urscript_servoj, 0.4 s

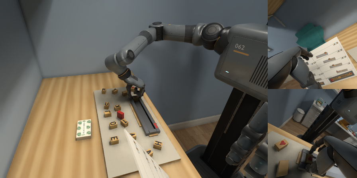R joints 44 79 -51 105 117 -99 -117, 429 -325 45, 1 1 -100, -88 48 -1, 21, tips 16 20 123, 26 71 125, 6 45 64, -14 43 56. L joints 60 71 -27 122 71 -96 55, 558 211 340, 0 0 -100, -100 0 0, 96, tips 17 13 122, 29 -106 123, 6 -107 125, -18 -107 121. Torso joints 595. Base. Camera 794 233 509, -45 -72 -53, -86 51 4
servoj([0.7673, 1.3821, -0.8831, 1.8330, 2.0430, -1.7221, -2.0373]) # right
rq_move(200) # right
set_thumb([0.016, 0.020, 0.123]) # right
set_index([0.026, 0.071, 0.125]) # right
set_middle([0.006, 0.045, 0.064]) # right
set_ring([-0.014, 0.043, 0.056]) # right
servoj([1.0494, 1.2430, -0.4757, 2.1229, 1.2346, -1.6842, 0.9661]) # left
rq_move(0) # left
set_thumb([0.017, 0.013, 0.122]) # left
set_index([0.029, -0.106, 0.123]) # left
set_middle([0.006, -0.107, 0.125]) # left
set_ring([-0.018, -0.107, 0.121]) # left
set_torso([0.595])
set_base([0.000, 0.000, 0.0000])

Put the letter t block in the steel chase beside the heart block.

servoj([0.8097, 1.3868, -0.8563, 1.8330, 2.0881, -1.7480, -1.9411]) # right
rq_move(197) # right
set_thumb([0.017, 0.020, 0.123]) # right
set_index([0.025, 0.072, 0.125]) # right
set_middle([0.006, 0.045, 0.070]) # right
set_ring([-0.014, 0.042, 0.061]) # right
servoj([1.0496, 1.2429, -0.4756, 2.1216, 1.2349, -1.6840, 0.9651]) # left
set_base([0.000, 0.000, 0.0003])
